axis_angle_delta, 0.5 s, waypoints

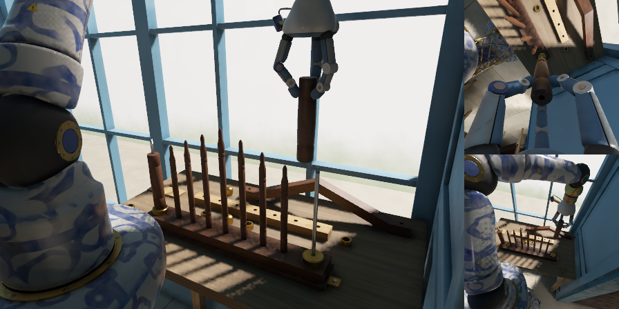R 435 -212 385, 1 1 -100, 51 -86 0, 25, tips 0 -20 146, 18 10 146, -17 10 145. Base. Camera -115 -400 473, 79 51 -34, 53 -85 -4

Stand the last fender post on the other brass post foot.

position: -1.4 -3.0 0.4; rotation: 0.89 0.42 -0.18 0.4; gripper: 1.0; thumb: 0.0 2.1 -1.1; index: -2.5 -1.5 -1.6; middle: 2.4 -1.4 -1.5
